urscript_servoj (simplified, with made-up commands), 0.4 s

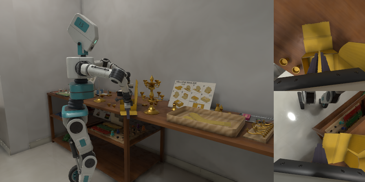R joints 81 56 -116 114 70 -43 81, 400 -187 -6, 14 29 -95, 26 91 32, 0. L joints 99 30 -121 86 100 -65 -54, 511 180 72, 1 0 -100, 97 -26 1, 12. Torso joints 397. Base. Camera -58 -1588 483, 35 92 -17, 93 -36 0
right: servoj([1.4178, 0.9854, -2.0296, 1.9947, 1.2224, -0.7521, 1.4085])
right: rq_move(255)
left: servoj([1.7245, 0.5227, -2.1032, 1.4975, 1.7483, -1.1298, -0.9358])
left: rq_move(231)
set_torso([0.397])
set_base([0.000, 0.000, 0.0000])

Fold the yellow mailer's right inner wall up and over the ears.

right: servoj([1.6194, 0.7853, -1.9736, 1.9984, 1.4000, -1.0803, 1.5275])
left: servoj([1.6993, 0.5168, -2.1096, 1.4792, 1.7460, -1.1133, -0.9487])
left: rq_move(224)
set_base([0.000, 0.000, 0.0002])
